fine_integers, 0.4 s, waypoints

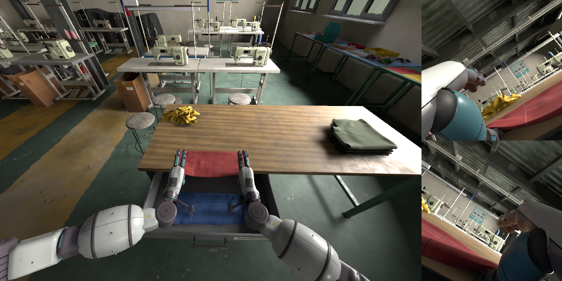R 609 -161 819, 77 -1 -64, 64 -1 77, 94, tips 25 41 154, 32 153 142, 6 158 148. L 615 152 821, 78 -2 -62, -62 1 -78, 94, tips 25 -41 154, 32 -153 142, 6 -159 148. Base. Head 0 45. Camera 183 0 1472, 71 0 -71, 0 -100 0
60906,-16069,81922,17141,16780,7919,9392,2453,4106,15393,3235,15260,14235,567,15815,14802,61462,15208,82104,-16690,17047,-8326,9417,2487,-4119,15362,3241,-15297,14195,586,-15854,14818,0,0,0,3,7857

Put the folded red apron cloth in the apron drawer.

60917,-16070,82235,17079,16719,7983,9356,2455,4100,15393,3242,15241,14248,564,15794,14812,61430,15240,82337,-16618,16973,-8397,9387,2515,-4049,15319,3251,-15218,14252,584,-15845,14764,0,1,1,-3,7855
